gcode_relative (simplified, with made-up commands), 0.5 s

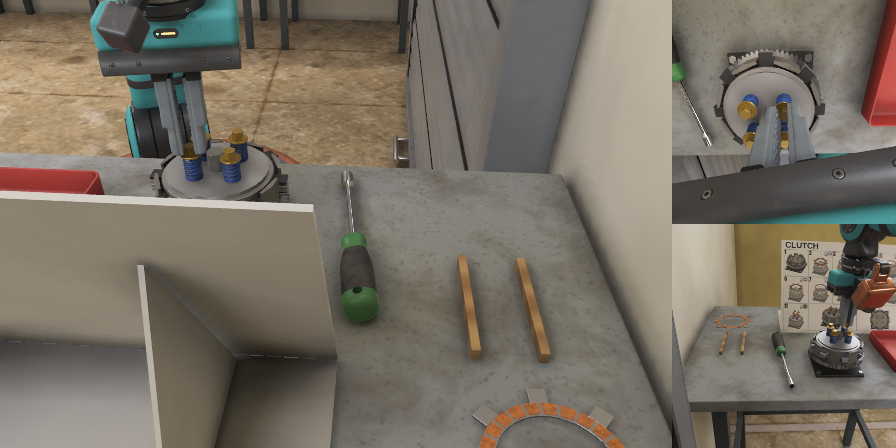R 576 163 117, 0 1 -100, 11 -99 -1, 9. Camera 1065 285 391, -79 2 -61, 3 100 0

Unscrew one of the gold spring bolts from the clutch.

G91 G1 X0.1 Y-0.2 Z0.2 A-0.2 B-0.1 C-8.9 S23.9
